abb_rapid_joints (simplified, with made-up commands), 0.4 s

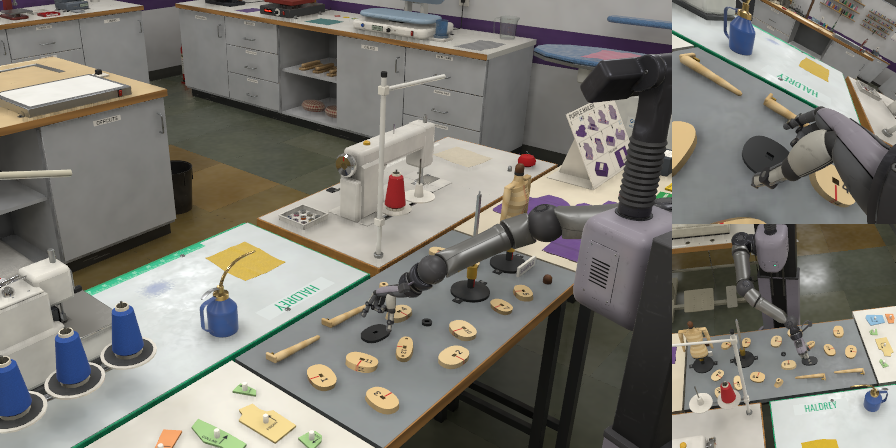R joints 73 -7 73 60 44 36 -86, 533 248 804, -6 42 -91, 99 16 1, 51, tips 13 -4 105, 13 82 106, 5 37 62, -8 34 55. Torso joints 779. Base. Camera -670 1166 1795, 75 -50 -43, -55 -83 0
MoveAbsJ [73.4,-6.8,73.1,59.6,44.2,36.1,-85.7], v10, fine, tool0;
g_MoveTo 51.3;
Set_thumb [12.6,-4.3,104.6];
Set_index [13.0,82.3,105.6];
Set_middle [5.4,36.9,62.2];
Set_ring [-8.4,33.6,55.4];
Set_torso [779.2];
Set_base [0.0,0.0,0.0];

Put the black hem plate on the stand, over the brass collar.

MoveAbsJ [70.3,-9.1,71.5,54.0,43.6,33.3,-85.9], v60, fine, tool0;
g_MoveTo 43.4;
Set_thumb [12.7,3.4,105.3];
Set_index [13.0,75.3,106.3];
Set_middle [5.4,36.4,61.1];
Set_ring [-8.4,33.6,55.0];
